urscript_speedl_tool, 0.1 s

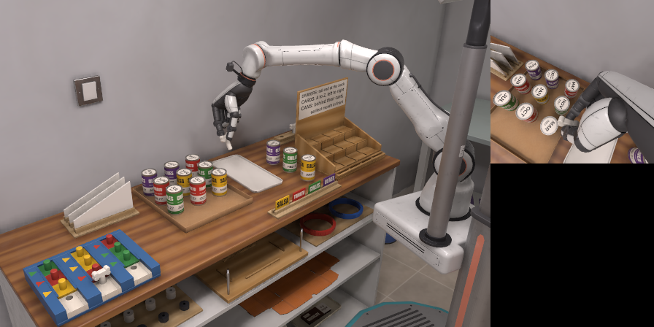R -70 617 1495, -1 88 -48, -70 34 63, 3, tips 22 47 176, 23 78 178, 9 65 89, -15 61 79, -31 60 72. Base. Camera 820, 0 44 90, 100 0 0

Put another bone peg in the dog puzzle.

speedl(in_tool([0.227, -0.086, 0.135, -0.13, 0.04, -0.03]), a=5)
rq_move(255)
set_thumb([0.000, 0.000, 0.000])
set_index([0.000, 0.000, 0.000])
set_middle([0.000, 0.000, 0.000])
set_ring([0.000, 0.000, 0.000])
set_little([0.000, 0.000, 0.000])
set_base([0.000, 0.000, 0.00])
